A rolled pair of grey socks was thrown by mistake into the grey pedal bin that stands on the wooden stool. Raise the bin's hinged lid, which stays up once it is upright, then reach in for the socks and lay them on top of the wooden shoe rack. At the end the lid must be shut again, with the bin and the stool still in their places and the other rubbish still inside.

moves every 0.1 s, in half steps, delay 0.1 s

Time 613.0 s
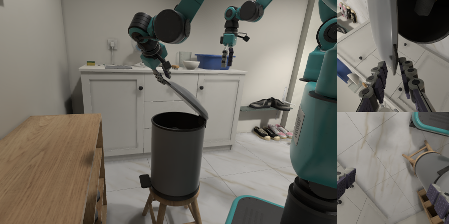C517 R579516516500600500450500414116e631394451 L500523452529567569435566463023e548414377

L572438521492538532500
L577440521490536533500
L585442525484530533500
L590446527477524534500
L595450529472518536500
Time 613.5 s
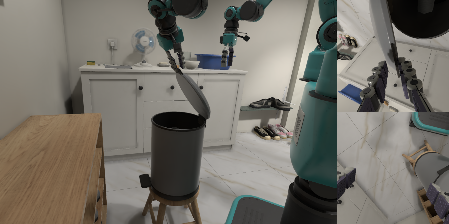C517 R579516517500600500450500414116e631394451 L513512456528577557416549475020e562404377

L597456528469514535500
L600462529467510536500
L600468529467508536500
L600476529467506536500
L597482528469504535500
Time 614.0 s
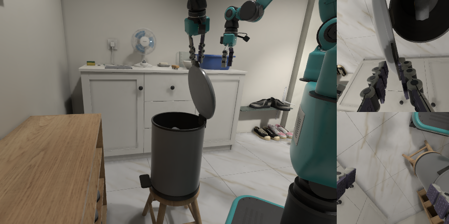C517 R579516517500600500450500414116e631394451 L532505462511593536405521475020e583395373

L589488525472502532500
L579492523475500528500
L567496519480500524500
L556498515483500520500
L539498509
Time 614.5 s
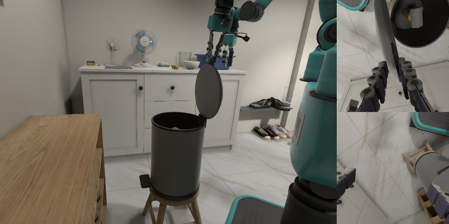C517 R579516517500600500450500414116e631394451 L550504467490598517403495474020e594393373

hold
hold
L501498497
hold
hold
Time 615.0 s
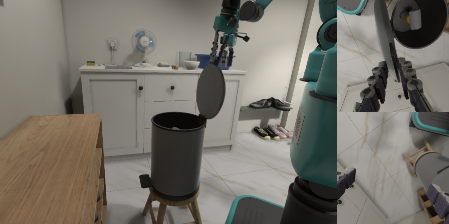C517 R579516517500600500450500414116e631394451 L552504468487598515404491475020e595393373

hold
hold
L500498496
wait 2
L503474497500500500506
L498454494500500500520
L472448490497500497500
L440460482495498493531
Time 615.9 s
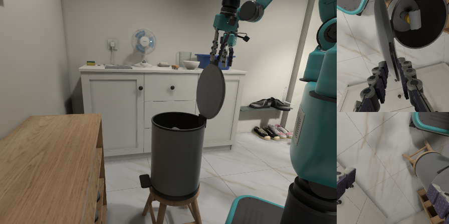C517 R579516517500600500450500414116e631394451 L552501467487598515404491475022e595392372

L405490476491498489500
L383518470489498485512
L373540467489498485500
L372554466489498485512
L382570468490496487500
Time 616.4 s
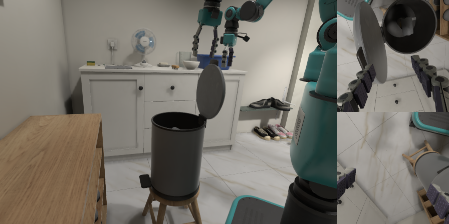C517 R579516517500600500450500414116e631394451 L532501463496600508403498474068e585396379

L396588471490496487508
L415606475492498491500
L436622482492498492505
L460632487
L477638492497500497503
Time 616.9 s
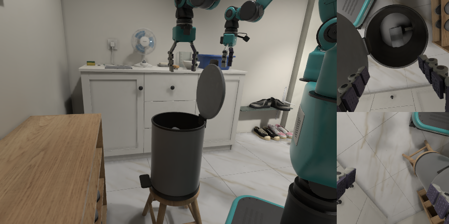C517 R579516517500600500450500414116e631394451 L514518459503600503404504472089e571404389

L491640495
L501640497500500500503
L506638499
L509632501
L508612499
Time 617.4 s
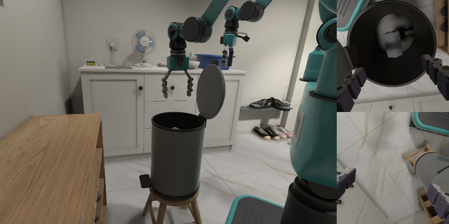C517 R579516517500600500450500414116e631394450 L512550458505600502404505472095e558421403

L506586499
L504550498
L502522499500500500503
L501506497500500500503
hold
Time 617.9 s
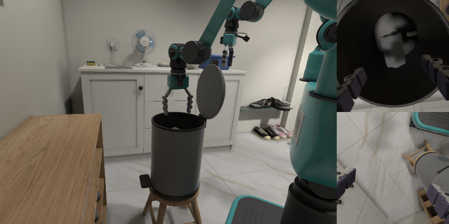C517 R579516517500600500450500414116e631394450 L513564459504600502404505472096e554429407

hold
hold
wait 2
L502520499500500500497
L503546501
L505576502499502498500
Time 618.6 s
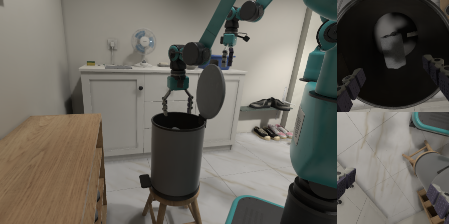C517 R579516517500600500450500414116e631394450 L513565458505600501404505472098e554430408

L505594502499502498495
L507600501
L506596499500502500500
L506582499
L504566498
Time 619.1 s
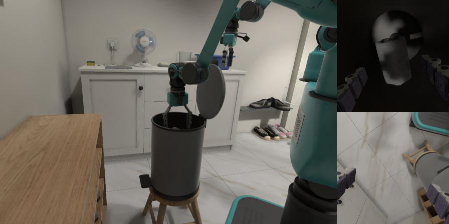C517 R579516517500600500450500414116e631394450 L514584459505600501404505473093e550444414

L502540499
L502520499
hold
L502498499500500500460
L501498497500500500460
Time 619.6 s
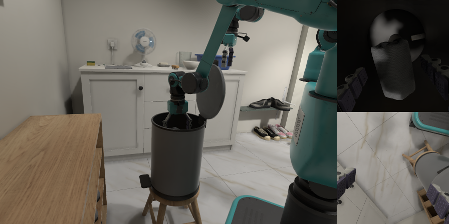C517 R579516517500600500450500414116e631394450 L515591459505600501404505474093e548451416

L499496498502500499460
hold
L499496498
L501496497500500500500
hold
L502498499500500500460
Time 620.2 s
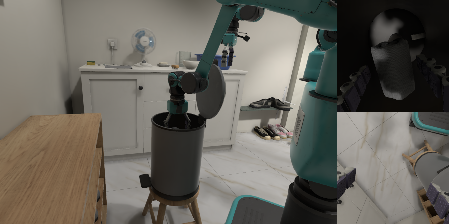C517 R579516517500600500450500414116e631394450 L514591459505600501404506474071e548451416

L500498500500500500490
L499498498500500500490
L499496498500500500490
L499478498500500500490
L499452498500500500472
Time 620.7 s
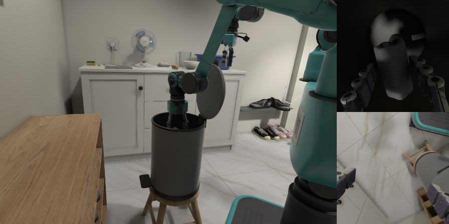C517 R579516517500600500450500414116e631394451 L514591459506600501404506474057e548451416

L499420498
L497394497
L494374496
L494364496
L494374496
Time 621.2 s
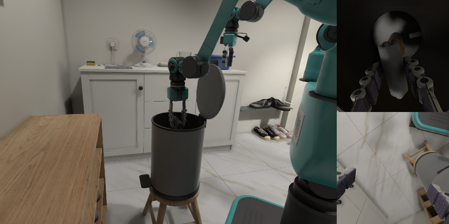C517 R579516517500600500450500414116e631394450 L513571459506600501404506474038e552435410

L494392496
L496428495
L497460497
hold
hold
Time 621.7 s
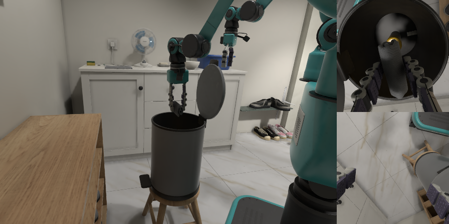C517 R579516517500600500450500414116e631394451 L513557459506600501404506474038e556425405

hold
hold
L480494483501500502500
L455490465500500504500
L424486444
L402484429499500507500
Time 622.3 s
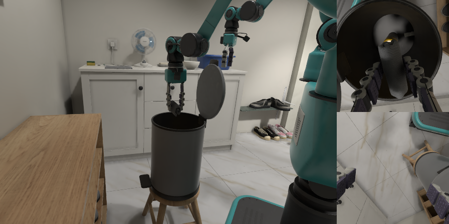C517 R579516517500600500450500414116e631394450 L509557456505600501404505474038e555425404

L387486420499500507500
L380486414498500510500
L380488412498500510500
L380490412498500510500
L380494412498500510500
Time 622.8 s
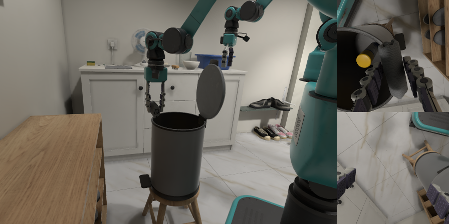C517 R579516517500600500450500414116e631394451 L486554441500600500404500474038e547425396

L380496412498500510500
L380498412498500510500
L380500412498500510500
L380502414498500510500
L380502414498500510500
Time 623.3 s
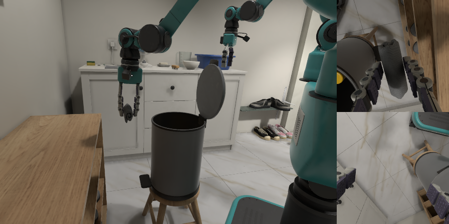C517 R579516517500600500450500414116e631394450 L462555424495600499404494474038e538430388

L380502414498500510500
L380502412498500510500
L380504412498500510500
L380508414498500510500
L387522420498500510500
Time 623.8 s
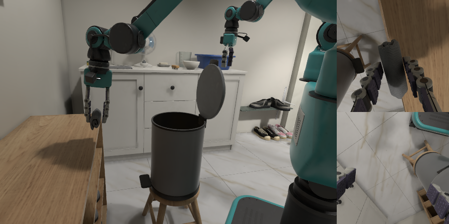C517 R579516516500600500450500414116e631394450 L438556407489599497404489474038e529439380

L397540427498500510500
L422558444
L449568463
L477562482
R503498501 L492546492
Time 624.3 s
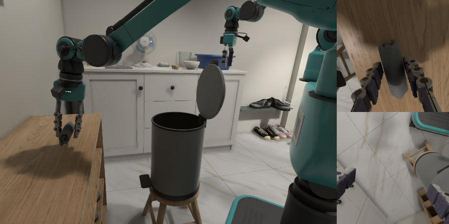C517 R579516516500600500450500414116e631394450 L420566396485599496405485474038e521455374

L499526498
hold
hold
hold
hold
L500500500500500500532
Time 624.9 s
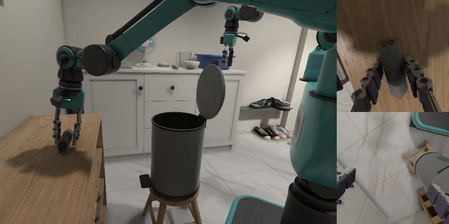C517 R579516517500600500450500414116e631394451 L420570395484599496405484474038e519460374

L500500500500500500540
L500496500500500500540
L503488501500500500539
L507468501
L512446502
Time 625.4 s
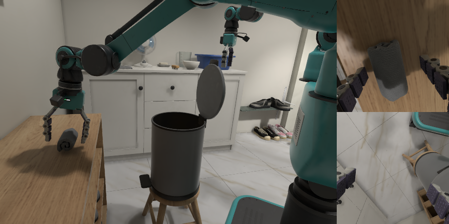C517 R579516517500600500450500414116e631394451 L420569395485599496405484474090e519459374

L524418509502500499500
L541398519502500499496
L565396535504500498500
L589404549504500500493
L604418560504500500500
